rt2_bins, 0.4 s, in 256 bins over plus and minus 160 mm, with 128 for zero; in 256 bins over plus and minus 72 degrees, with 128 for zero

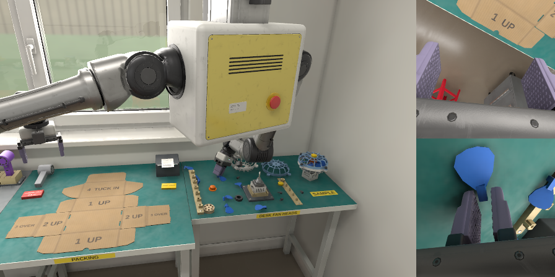R 440 -252 784, -7 48 -87, -34 81 47, 16. L 360 480 1100, 0 0 -100, 0 -100 0, 94. Base. Camera -605 426 1540, 79 -46 -41, -49 -87 3

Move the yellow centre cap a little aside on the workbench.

0 97 89 145 124 116 147 147 128 128 128 128 128 128 0 128 128 128
